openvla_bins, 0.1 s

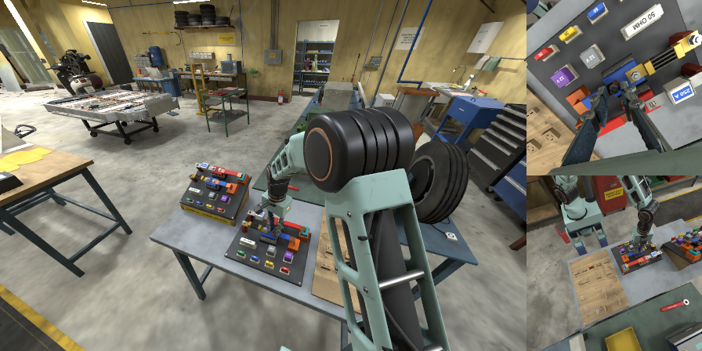R 49 219 723, 0 80 59, -78 -37 51, 22. Base. Camera 691, 0 -81 -59

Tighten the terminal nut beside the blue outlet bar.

128 128 128 128 128 128 0 128 128 128
